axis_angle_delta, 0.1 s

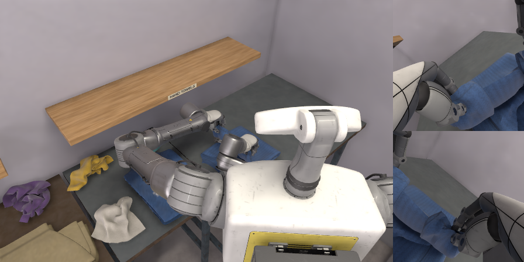R 598 31 148, 19 -16 -97, 75 -62 25, 0, tips 18 48 132, 26 65 136, 6 63 135, -11 57 132. L 733 159 149, 16 -18 -97, -64 73 -24, 1, tips 18 -47 132, 22 -63 135, 7 -63 136, -11 -58 132. Base. Camera -363 199 1139, 74 5 -67, 6 -100 0

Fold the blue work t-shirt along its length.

right position: -0.4 0.5 -1.3; rotation: -0.68 -0.73 0.00 4.2; thumb: 0.3 2.8 -1.5; index: -0.4 -2.3 -1.0; middle: -0.1 -1.1 -0.5; ring: 0.0 0.0 0.0
left position: -0.4 0.5 -1.5; rotation: -0.73 -0.68 0.02 4.7; gripper: 0.0; thumb: 0.3 -3.0 -1.6; index: 0.0 2.2 -0.9; middle: -0.1 1.3 -0.6; ring: 0.0 0.0 0.0
base: 0.0 0.0 0.0
